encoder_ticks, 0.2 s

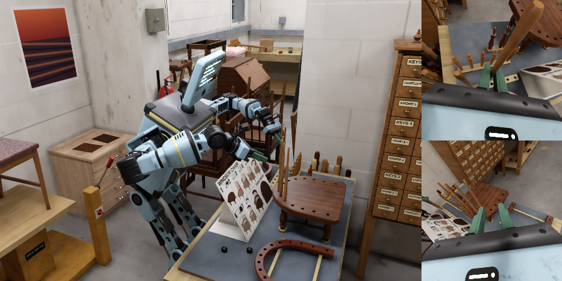R joints 149 69 -100 105 -71 47 -2, 578 -280 1205, 67 55 -50, 63 -77 -1, 30. L joints 108 89 -83 124 -101 40 14, 512 364 994, 68 -33 -65, -43 -90 1, 9. Torso joints 407. Base. Camera 890 -1379 1755, -40 83 -39, 91 42 -2
3742,2830,915,3244,1237,2580,2030,30,3272,3058,1107,3453,894,2501,2209,9,407,0,0,2048

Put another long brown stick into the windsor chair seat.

3741,2830,915,3244,1237,2580,2030,30,3314,3017,1169,3449,921,2595,2238,0,407,0,0,2048
